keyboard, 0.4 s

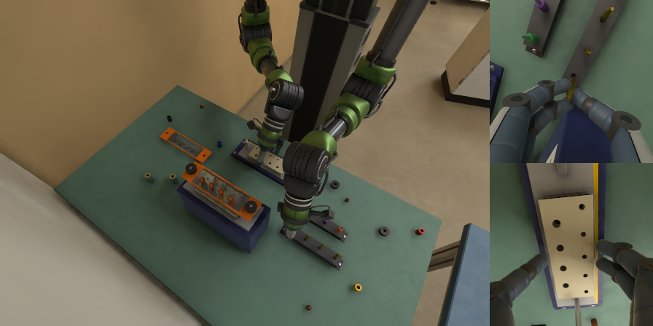R 66 717 468, 2 100 0, 57 -1 82, 55, tips 0 -36 145, 12 36 147, -12 36 147. L 115 672 224, 7 100 7, -25 8 -97, 0, tips 0 8 145, 12 -10 147, -12 -4 145. Base. Camera 763, -1 85 53, 100 2 0

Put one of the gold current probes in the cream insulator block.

R> a42 r55 w8 i1 e3 z5 L> a7 r20 w61 e5
